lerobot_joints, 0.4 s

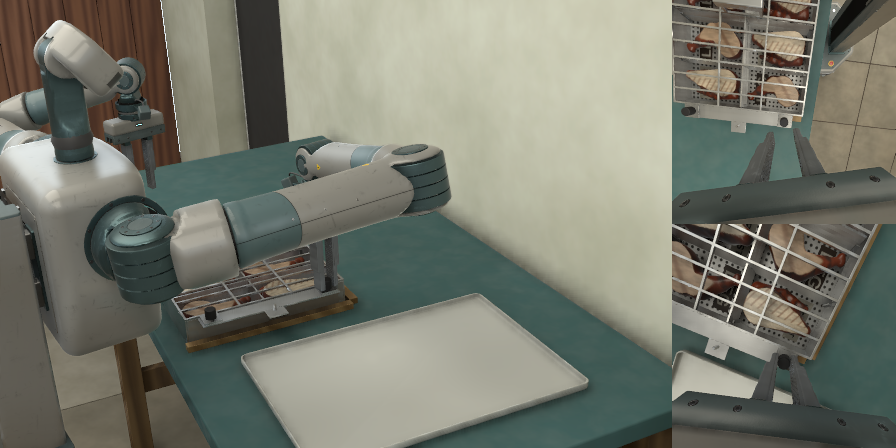R joints 97 15 -101 109 -87 79 -5, 510 17 75, 0 0 -100, 99 13 0, 21. L joints 117 100 -99 129 -82 106 -51, 331 532 169, -1 0 -100, -99 -14 1, 34. Torso joints 769. Base. Camera -307 -1420 929, 46 79 -40, 85 -53 -5
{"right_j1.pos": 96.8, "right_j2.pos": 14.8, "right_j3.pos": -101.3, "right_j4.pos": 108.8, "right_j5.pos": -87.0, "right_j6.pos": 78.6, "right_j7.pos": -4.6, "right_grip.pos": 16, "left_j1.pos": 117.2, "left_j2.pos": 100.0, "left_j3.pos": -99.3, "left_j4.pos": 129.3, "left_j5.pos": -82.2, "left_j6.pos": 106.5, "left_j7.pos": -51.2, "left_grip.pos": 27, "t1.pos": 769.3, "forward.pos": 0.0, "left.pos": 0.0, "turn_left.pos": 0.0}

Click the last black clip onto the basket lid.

{"right_j1.pos": 96.6, "right_j2.pos": 14.9, "right_j3.pos": -101.4, "right_j4.pos": 108.6, "right_j5.pos": -87.1, "right_j6.pos": 78.6, "right_j7.pos": -4.8, "right_grip.pos": 27, "left_j1.pos": 115.0, "left_j2.pos": 92.8, "left_j3.pos": -100.7, "left_j4.pos": 125.8, "left_j5.pos": -82.3, "left_j6.pos": 102.2, "left_j7.pos": -40.7, "left_grip.pos": 36, "t1.pos": 769.7, "forward.pos": 0.0, "left.pos": 0.0, "turn_left.pos": 0.0}
